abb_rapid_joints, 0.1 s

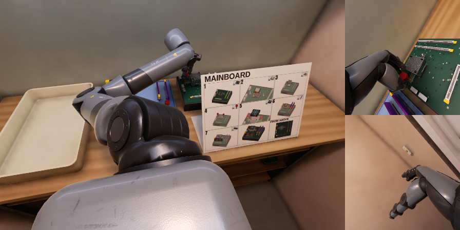R joints -3 30 35 138 -135 53 -93, 513 -295 405, 79 61 -4, 61 -79 8, 96, tips 17 -13 122, 29 106 123, 6 107 125, -18 107 121. L joints -43 48 47 112 44 -70 38, 259 714 121, 0 -1 -100, -55 -84 1, 29, tips 17 -24 123, 26 -69 124, 6 -69 124, -13 -39 63. Torso joints 647. Head 79 49. Camera 65 76 578, 13 64 -75, 98 -19 0
T_ROB_R: MoveAbsJ [-2.8,30.4,35.1,137.8,-134.7,53.3,-93.2], vmax, fine, tool0;
T_ROB_R: g_MoveTo 96.0;
T_ROB_R: Set_thumb [16.8,-12.7,121.9];
T_ROB_R: Set_index [29.1,105.9,123.5];
T_ROB_R: Set_middle [5.6,107.0,124.6];
T_ROB_R: Set_ring [-18.0,106.8,121.1];
T_ROB_L: MoveAbsJ [-43.3,48.3,47.4,111.8,43.9,-70.2,37.6], vmax, fine, tool0;
T_ROB_L: g_MoveTo 28.7;
T_ROB_L: Set_thumb [17.2,-23.9,123.4];
T_ROB_L: Set_index [25.5,-68.8,124.1];
T_ROB_L: Set_middle [5.6,-69.4,124.5];
T_ROB_L: Set_ring [-13.1,-39.4,62.9];
Set_torso [646.5];
Set_head [78.9,49.0];

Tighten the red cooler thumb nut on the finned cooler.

T_ROB_R: MoveAbsJ [-2.7,30.4,35.0,137.7,-134.8,53.3,-93.2], vmax, fine, tool0;
T_ROB_L: MoveAbsJ [-36.0,50.0,40.6,110.9,28.5,-86.7,67.4], vmax, fine, tool0;
T_ROB_L: g_MoveTo 28.8;
T_ROB_L: Set_thumb [16.9,-23.8,123.0];
T_ROB_L: Set_index [25.4,-69.2,124.1];
T_ROB_L: Set_middle [5.6,-68.7,124.4];
T_ROB_L: Set_ring [-13.3,-40.0,65.6];
Set_head [78.7,49.0];
